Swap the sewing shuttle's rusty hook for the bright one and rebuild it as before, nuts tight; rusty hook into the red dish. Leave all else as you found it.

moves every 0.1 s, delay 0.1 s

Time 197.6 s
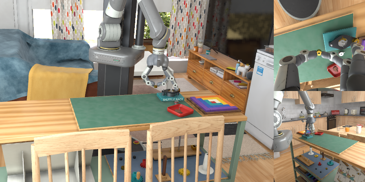C521 R534644656501600500600499509010t500482658i530605671m500515660r470607670e479507714

R509500504500450500500
R510501505500450500500
R509500504500450500500
R509500504500450500500
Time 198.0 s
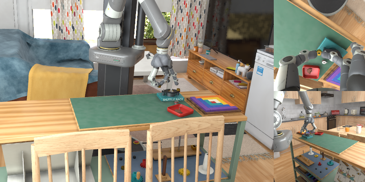C521 R539644658500600500565500576010t500482658i530605671m500515660r470606670e478508711

R509500504500451500500
R508501504500456499500
R506502504500463499500
R503502503500474500500
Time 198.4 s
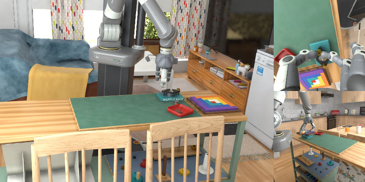C521 R543644660500600500500500600010t500482658i530605671m500515660r470606670e476509707

R502502502500484500500
R500503501500493499500
R499503500
hold
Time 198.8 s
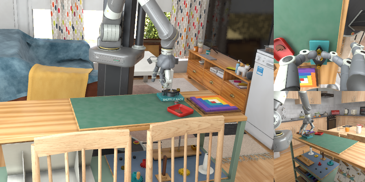C521 R544645660500600500478500598010t500482658i530605671m500515660r470606670e475511705

R499500501500500500500
hold
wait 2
R498501501
R499503502
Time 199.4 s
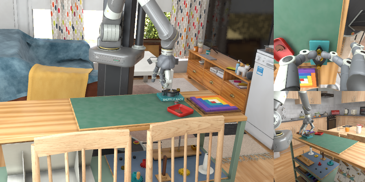C521 R545646660500600500479500598010t500482658i530605671m500515660r470606670e475511704

R499504502500499500500
R499503501
R498503501
R498503501
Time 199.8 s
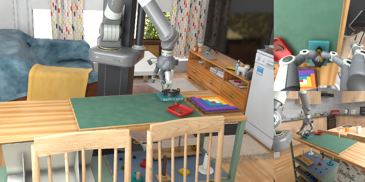C521 R545647661499600500478500597010t500482658i530605671m500515660r470606670e476511704

R498504501
R499504500
hold
R498501501
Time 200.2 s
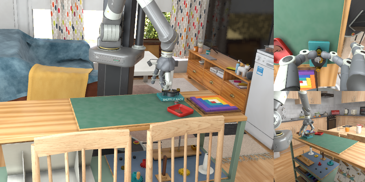C521 R545649660500600500478500597010t500482658i530605671m500515660r470606670e476512703

hold
R498501501
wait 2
R499501501500523499500
R499501501500546499500e527509498
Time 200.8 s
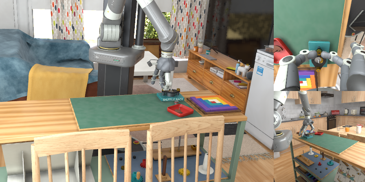C521 R545649660500600500478500597010t500482658i530605671m500515660r470606670e477512703

R499501501500553500500
R499501501500554500500
R499501500500554500500
R499501500500554499500
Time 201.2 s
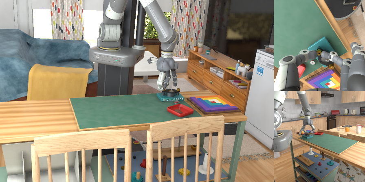C521 R545649661500600500550500586010t500482658i530605671m500515660r470606670e481511707

R499501500500554499500
R498500500500554500500
R498501500500553500500
R498501500500553500500e529510500
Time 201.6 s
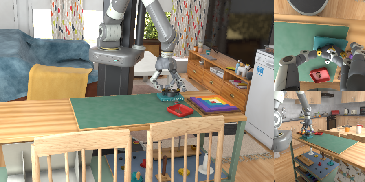C521 R545649660500600500598500521010t500482658i530605671m500515660r470606670e486510711

R498501500500553499500
R498501500500553499500
R498501500500553500500
R498501500500553500500
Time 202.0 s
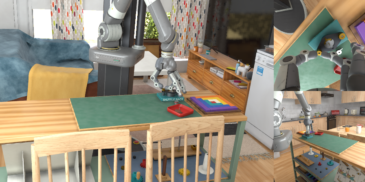C521 R545649660500600500582499443010t500482658i530605671m500515660r470606670e490510715

R497501500500553500500
R497501500500553500500
R497501500500554500500
R497501501500553500500e531514504
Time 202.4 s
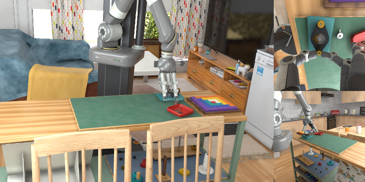C521 R545649660500600500514500401010t500482658i530605671m500515660r470606670e495510719

R497501501500553500500
R498501501500553500500
R498501501500553500500
R498501501500553500500
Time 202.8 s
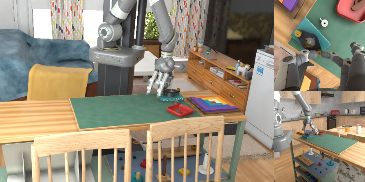C521 R545649660500600500437500422010t500482658i530605671m500515660r470606670e500511724

R498501501500553500500
R498501501499553500500
R498501501499553500500
R498501501500553500500t500503498m500497499r500499500e537521510
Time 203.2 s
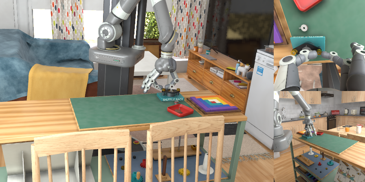C521 R545649660500600500400500493010t500482658i530605671m500515660r470606670e506513729

R498501501500553500500
R498501501500550500500
R498500501500530500500
R498500501500510500500
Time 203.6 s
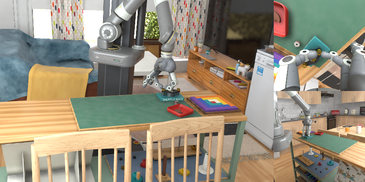C521 R545649660500600500426500567010t500481658i530605671m500515660r470605671e514516735

hold
hold
R498501501500498500500t500503499m500498500
R498501501500494500500t500501500m500499500
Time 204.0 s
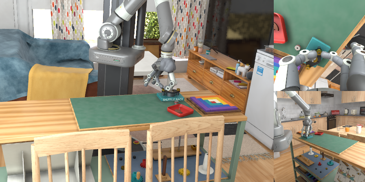C521 R545649660500600500433500574010t500481658i530605671m500515660r470605671e515516736

R498501500500476500500t500499500m500501500
R498501500500457500500t500498500m500503500
R498500500500448500500t500497500
R498500500500446500500t500498500
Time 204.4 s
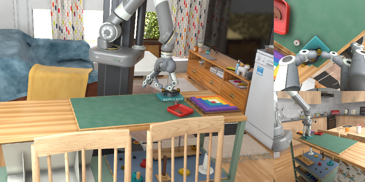C521 R545649660500600500416500555011t500481658i530605671m500515660r470605671e511515733

R499500500500446500500i500501499r500501499
R499500500500447500500t500501500i500510493m500501500r500510494
R499500499500447499500i500514490r500512492
R498500500500448499500i500515489r500512492
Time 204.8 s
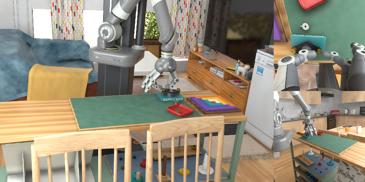C521 R545649660499600500403500475015t500479658i530605671m500517660r470606670e504512727

R498500500500448500500r500511492
R499500500500447500500i500507495r500508494
R499500500500447500500i500504497r500505496
R499500500500447500500e508510484
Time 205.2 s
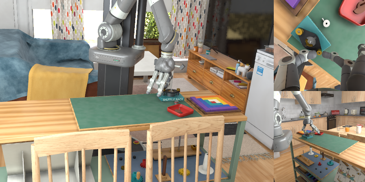C521 R545649660500600500461500408015t500480658i530622659m500518660r470623659e498511722

R499500501500447500500r500501498
R499500501500448500500i500502498r500502498
R498500500501447500500r500503497
R498501500501447500500i500504496r500503497
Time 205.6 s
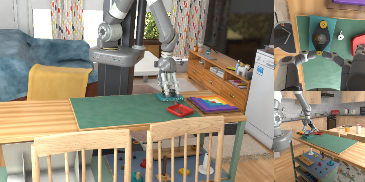C521 R545649660500600499531499405015t500480658i530622660m500518660r470622659e494510718

R499501501500447499500r500504496
R499500501500448499500
R499500501500448500500i500504496
R499501501500447500500e509513482
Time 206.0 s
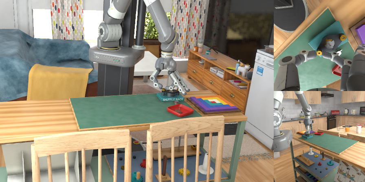C521 R545649660500600500594500467015t500480658i530622660m500518660r470621660e488510714

R499501501500447500500
R498500501500447500500
R497500500500447500500
R498500501500447500500
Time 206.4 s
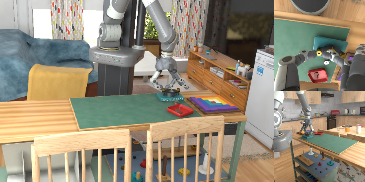C521 R545649661500600500589500546015t500480658i530622660m500518660r470621660e484510710

R499500501500448500500
R498500501500447500500
R498500501500447500500
R498500501500451500500t500504500i500503497m500496500r500503497
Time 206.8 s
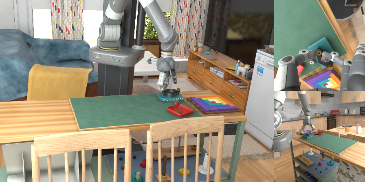C521 R545649661500600500527501596015t500480658i530622660m500518660r470621660e479511705

R498500500500469500500t500505500m500495500
R498500500501489500500t500505500m500495500e515513486
R499501501501498500500t500500499m500499500
R499501502500503499500t500501498i500502498m500496498r500503497
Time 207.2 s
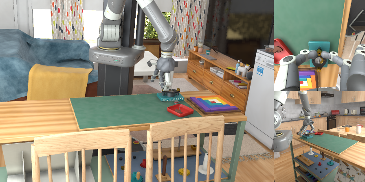C521 R544649660500600500478500598010t500482659i530621660m500516661r470620661e477512703

R499501502500523499500t500502498i500499501m500495497r500499500
R499501501500544500500i500497503r500497502
R500500501500552500500i500496503r500497502
R499500501500553500500i500496503r500499501
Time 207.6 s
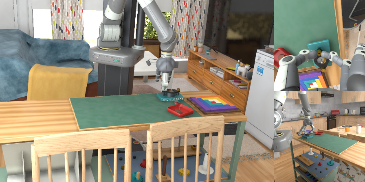C521 R545649661500600500512500599010t500481658i530619662m500515660r470616665e479512705

R499500500500553500500
R499501500500553500500i500496503
R499500500500553499500
R499500500500553499500e528509499
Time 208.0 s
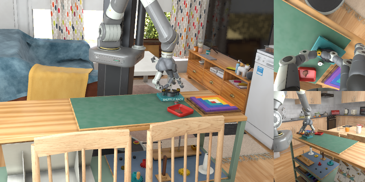C521 R545649661500600500574500567010t500481658i530615665m500515660r470613667e483511709

R499501499500554500500
R498501499500554500500
R498500499500553500500
R498500499500552500500
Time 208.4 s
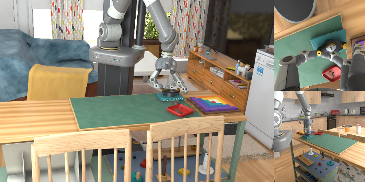C521 R545649660500600500598500480010t500482658i530612667m500515660r470615666e488510713

R498501500500553500500
R497501500500553499500
R497501500500553500500
R497501500500553500500e530513503
